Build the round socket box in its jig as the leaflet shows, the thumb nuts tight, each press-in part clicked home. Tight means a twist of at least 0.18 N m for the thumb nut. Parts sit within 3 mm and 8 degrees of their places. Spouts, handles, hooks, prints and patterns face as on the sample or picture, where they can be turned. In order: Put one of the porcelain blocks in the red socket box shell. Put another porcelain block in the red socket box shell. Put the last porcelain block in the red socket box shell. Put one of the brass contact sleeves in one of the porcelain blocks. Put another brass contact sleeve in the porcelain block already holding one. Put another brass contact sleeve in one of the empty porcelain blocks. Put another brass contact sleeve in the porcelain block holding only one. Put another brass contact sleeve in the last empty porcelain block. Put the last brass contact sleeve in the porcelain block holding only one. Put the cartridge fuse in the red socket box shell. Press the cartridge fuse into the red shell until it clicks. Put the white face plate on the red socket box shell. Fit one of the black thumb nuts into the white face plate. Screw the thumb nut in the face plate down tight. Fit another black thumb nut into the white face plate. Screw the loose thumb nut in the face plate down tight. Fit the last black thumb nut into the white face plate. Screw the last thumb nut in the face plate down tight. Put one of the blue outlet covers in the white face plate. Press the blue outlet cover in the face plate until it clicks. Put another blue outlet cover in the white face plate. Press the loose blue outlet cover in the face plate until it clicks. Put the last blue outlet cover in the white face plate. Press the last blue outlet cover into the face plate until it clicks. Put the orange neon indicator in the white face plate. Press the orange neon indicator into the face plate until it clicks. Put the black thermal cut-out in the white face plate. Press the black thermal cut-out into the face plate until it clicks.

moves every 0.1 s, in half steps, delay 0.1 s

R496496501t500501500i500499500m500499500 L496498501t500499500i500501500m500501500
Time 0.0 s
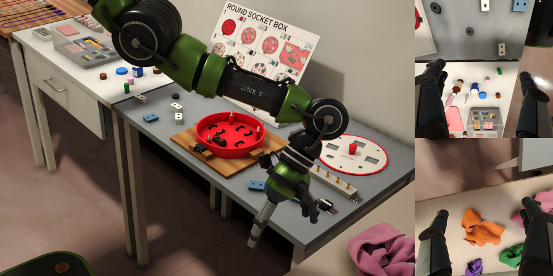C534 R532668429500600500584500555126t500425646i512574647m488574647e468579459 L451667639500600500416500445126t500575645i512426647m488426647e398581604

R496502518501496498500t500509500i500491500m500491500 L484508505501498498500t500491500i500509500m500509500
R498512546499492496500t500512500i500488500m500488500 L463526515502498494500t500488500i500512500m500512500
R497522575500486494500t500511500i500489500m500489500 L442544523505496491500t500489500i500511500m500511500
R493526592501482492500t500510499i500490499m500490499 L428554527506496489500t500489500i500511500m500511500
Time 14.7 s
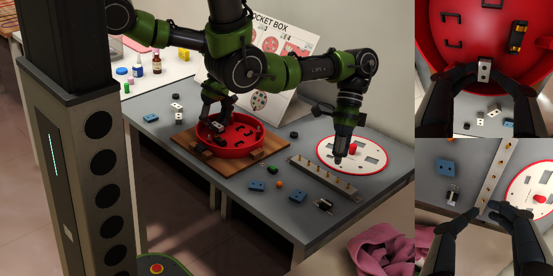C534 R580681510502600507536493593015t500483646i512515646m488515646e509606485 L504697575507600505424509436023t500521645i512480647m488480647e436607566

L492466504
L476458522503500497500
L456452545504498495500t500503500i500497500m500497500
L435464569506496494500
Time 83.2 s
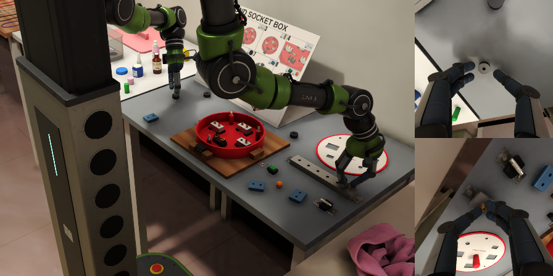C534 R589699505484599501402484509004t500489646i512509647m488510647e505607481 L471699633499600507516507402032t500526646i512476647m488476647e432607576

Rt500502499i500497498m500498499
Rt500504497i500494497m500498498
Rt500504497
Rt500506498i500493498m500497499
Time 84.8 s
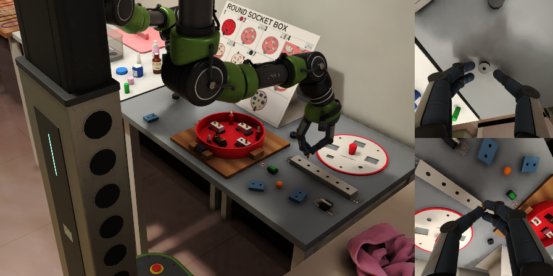C534 R562685525485599501402485509000t500492645i512508647m488503645e489608472 L471699633499600507516507402032t500526646i512476647m488476647e432607576

R396486574
R398490576
R398496576
R398506576502502501500
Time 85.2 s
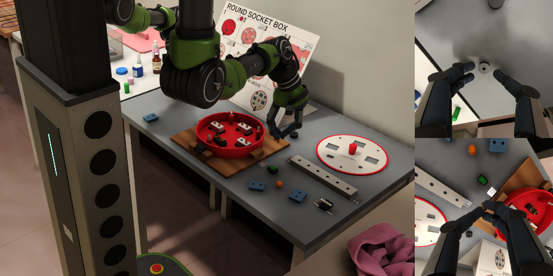C534 R544682539485599501402485509000t500492645i512508647m488503645e489607468 L471699633499600507516507402032t500526646i512476647m488476647e432607576

R401518571
R418534560
R442546542
R467540523
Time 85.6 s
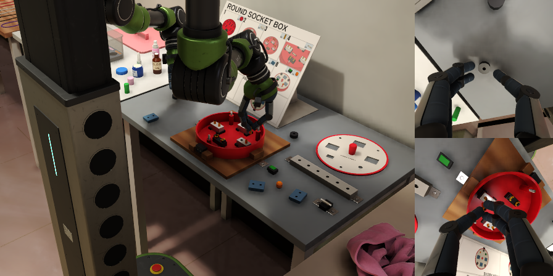C534 R527685552486599502402486510000t500492645i512508647m488503645e493608472 L471699633499600507516507402032t500526646i512476647m488476647e432607576

R486524510
hold
hold
R499500497
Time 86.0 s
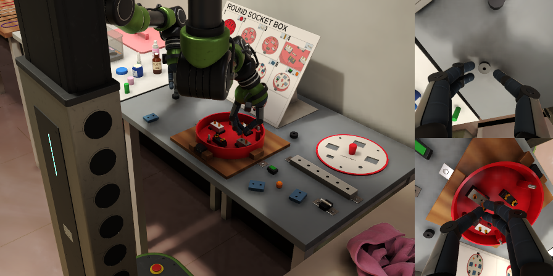C534 R523690555485599502402485510000t500492645i512508647m488503645e494608475 L471699633499600506516507402032t500526646i512476647m488476647e432607576

hold
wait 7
R501502496
R500504494
R499506496
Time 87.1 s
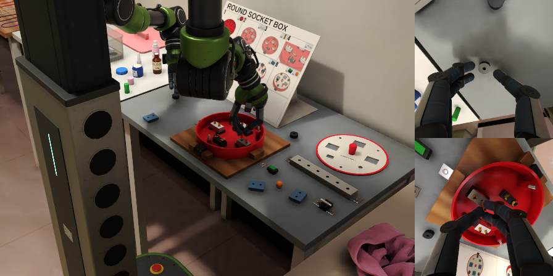C534 R523691555485599502402485510000t500492645i512508647m488503645e494608475 L471699633499600506516507402032t500526646i512476647m488476647e432607576

R499506497
R501508498
R499510497
R499508497
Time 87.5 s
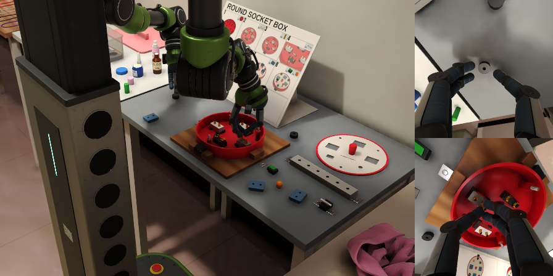C534 R523692555485599502402485510000t500492645i512508647m488503645e494608475 L471699633499600506516507402032t500526646i512476647m488476647e432607576

hold
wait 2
R500502500
R500506500t500503499i500494498
Rt500501500i500498500m500499500
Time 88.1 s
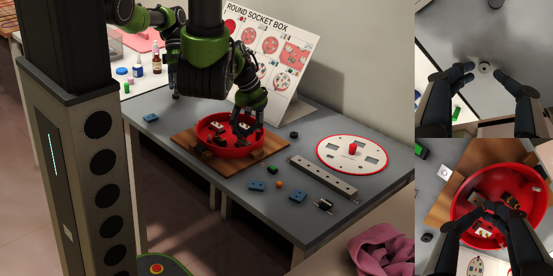C534 R523693555485599502402485510000t500492645i512508647m488503645e494608476 L471699633499600506516507402032t500526646i512476647m488476647e432607576

R499502497t500499500i500501500m500501500
Rt500498500i500502500m500503500
Rt500497499i500503499m500504500
Rt500496499i500504499m500505500
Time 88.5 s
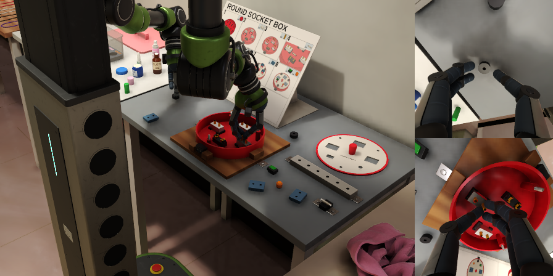C534 R523694555485599502402485510000t500491646i512510648m488504645e494608476 L471699633499600506516507402032t500526646i512476647m488476647e432607576

Rt500494500i500505499m500508501
Rt500496501i500503500
Rm500505501
hold
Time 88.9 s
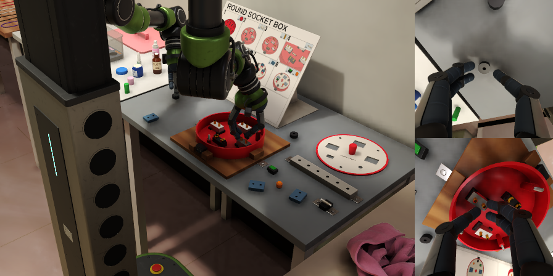C534 R523694555485599502402485510010t500485645i512514647m488511646e494608476 L471699633499600506516507402032t500526646i512476647m488476647e432607576

R501496498m500502500
R499486497
R501476492500502500500
R507472465501514498500
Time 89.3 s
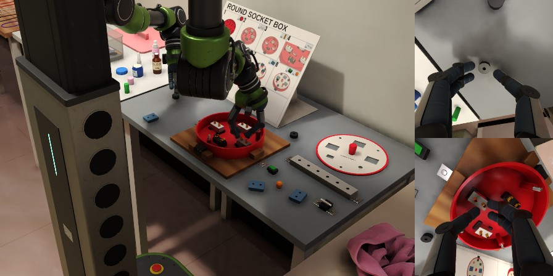C534 R523693555485599502402485510012t500485646i512514647m488514646e494608476 L471699633499600506516507402032t500526646i512476647m488476647e432607576

R520474433503528497500t500497499i500503499m500504500
R540482410504538495500t500488499i500512499m500512500
R555490400506542496500t500487500i500513500m500513500
R568496400504542495500
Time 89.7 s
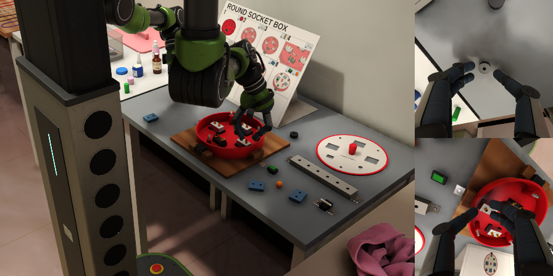C534 R528688543487599506405486526025t500478645i512520646m488520646e492607467 L471699633499600506516507402032t500526646i512476647m488476647e432607576

R572500401504542495500t500495500
R574502406502542492500
R576504407502542492500
R578506408502542492500
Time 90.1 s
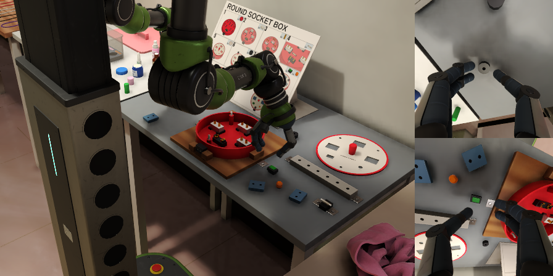C534 R541689526492599511415488550039t500471645i512527647m488528646e484606460 L471699633499600506516507402032t500526646i512476647m488476647e432607576

R578508408502542492500
R580510408501542492500
R580512408501542492500
R581514411499542491500
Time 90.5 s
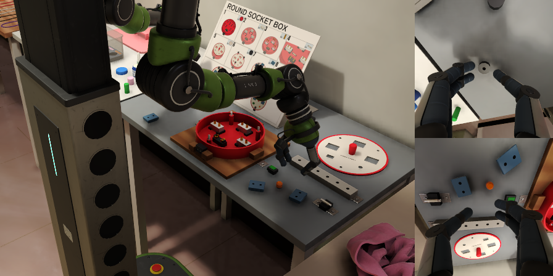C534 R555690509500599514430489571040t500471645i512527647m488528646e478605464 L471699633499600507516507402032t500526646i512476647m488476647e432607576

R580516415499542491500
R571522424499542491500
R558524439499540491500
R536522461498526493500
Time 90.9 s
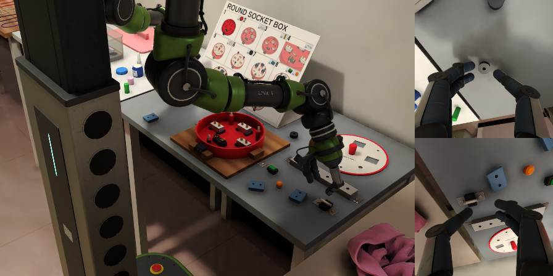C534 R569694494508599514451492587040t500471645i512527647m488528646e480606471 L471699633499600506516507402032t500526646i512476647m488476647e432607576

R516514482
hold
R498500499500502500500
hold
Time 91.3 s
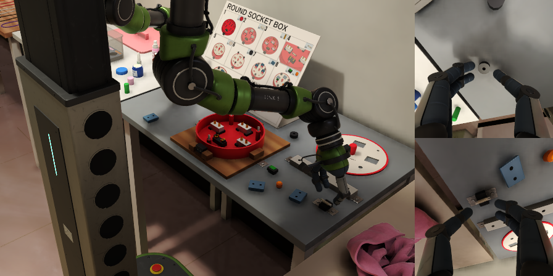C534 R572696491511599512458493591040t500471645i512527647m488528646e483607473 L471699633499600507516507402032t500526646i512476647m488476647e432607576

hold
R501500498
hold
hold
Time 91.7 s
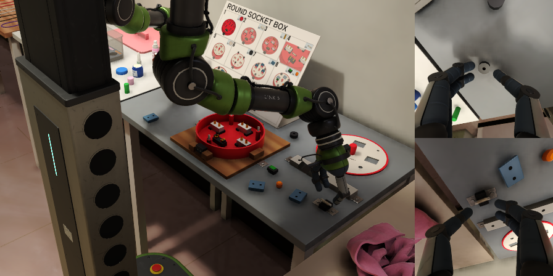C534 R572696491511599512459493591040t500471645i512527647m488528646e483607473 L471699633499600507516507402032t500526646i512476647m488476647e432607576

hold
R498508499
R499518497500502500500
R499524497
R499524497
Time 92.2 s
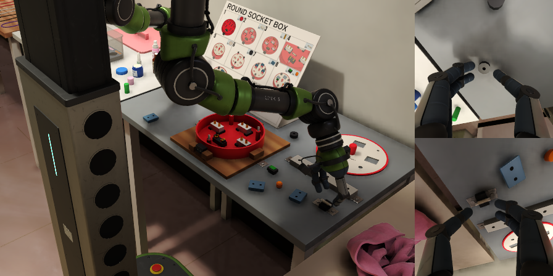C534 R572697491511599512459493591040t500471645i512527647m488528646e484607474 L471699633499600507516507402032t500526646i512476647m488476647e432607576

R498520499
R498512499
hold
hold
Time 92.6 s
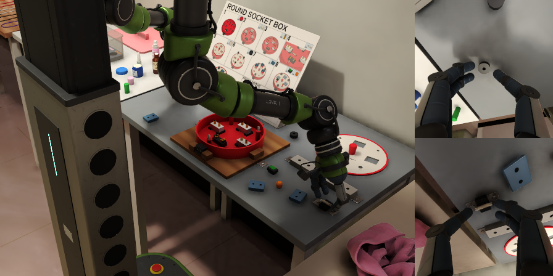C534 R572701491511599512460493591040t500471645i512527647m488528646e486607474 L471699633499600507516507402032t500526646i512476647m488476647e432607576

hold
Rt500505500i500495500m500495500
hold
Rt500505500i500495500
Rt500505500i500495500m500495500
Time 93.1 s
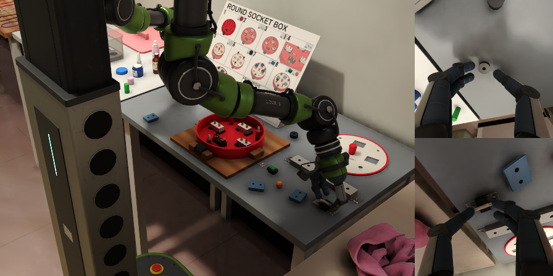C534 R572701491511599512460493591032t500475645i512523647m488524646e486607474 L471699633499600507516507402032t500526646i512476647m488476647e432607576

Rt500502500i500498500m500499500
Rt500504499i500496499m500497499
hold
Rt500505499i500495499m500497500
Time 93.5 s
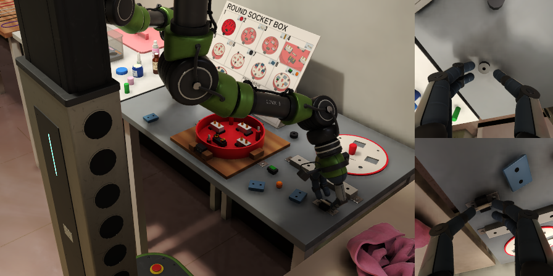C534 R572701491511599512460493591027t500477645i512522647m488521646e486607474 L471699633499600507516507402032t500526646i512476647m488476647e432607576

Rt500504499m500498500
hold
Ri500494498
hold
hold
